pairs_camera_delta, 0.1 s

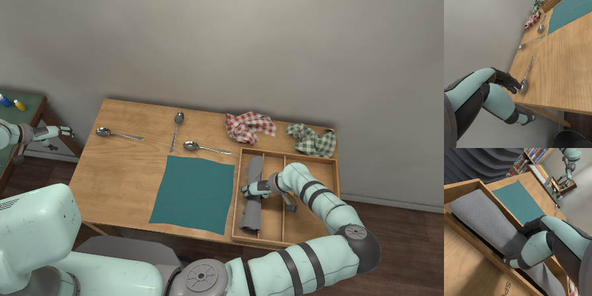R 112 168 976, -4 47 88, -99 -13 3, 35, tips 12 16 104, 18 63 105, 3 64 105. L -548 -17 987, 7 39 92, -79 58 -19, 49, tips 13 -9 104, 18 -70 105, 3 -70 105. Base. Camera 985, 3 -47 -88

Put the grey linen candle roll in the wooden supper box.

R: position x=-8 y=+1 z=+3 rotation rx=+0.0 ry=+0.0 rz=-0.1 grip=-15 thumb thumb_x=+1 thumb_y=+13 thumb_z=-2 index index_x=+0 index_y=-10 index_z=-2 middle middle_x=+0 middle_y=-5 middle_z=-1 | L: position x=+0 y=+0 z=+0 rotation rx=+0.0 ry=+0.1 rz=+0.0 grip=+1 thumb thumb_x=+0 thumb_y=+0 thumb_z=+0 index index_x=+0 index_y=+0 index_z=+0 middle middle_x=+0 middle_y=+0 middle_z=+0
